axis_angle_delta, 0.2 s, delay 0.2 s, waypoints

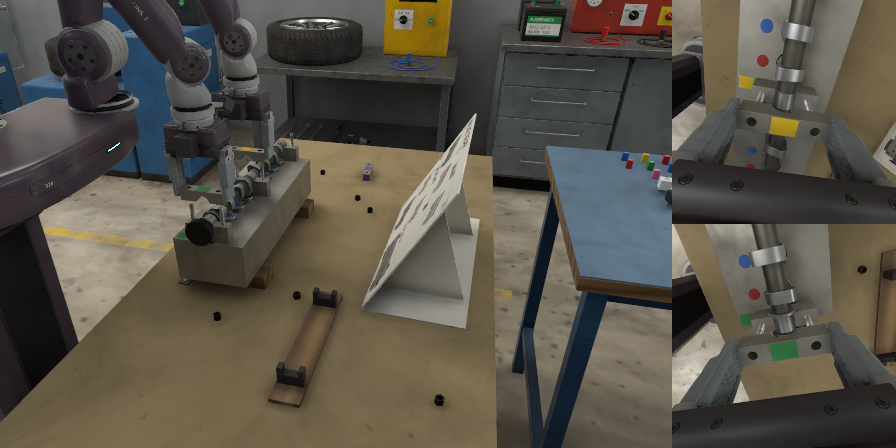R 333 49 221, 0 0 -100, 100 -2 0, 84. L 334 249 220, 0 0 -100, 100 -1 0, 84. Base. Camera 761 -715 627, -21 85 -49, 97 24 0

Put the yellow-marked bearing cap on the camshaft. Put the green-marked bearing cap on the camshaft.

right position: 0.0 0.0 -1.5; rotation: -0.17 -0.62 0.77 0.4; gripper: 7.3
left position: 0.0 0.0 -1.5; rotation: -0.04 -0.57 0.82 0.6; gripper: 7.3
base: 0.0 0.0 0.0
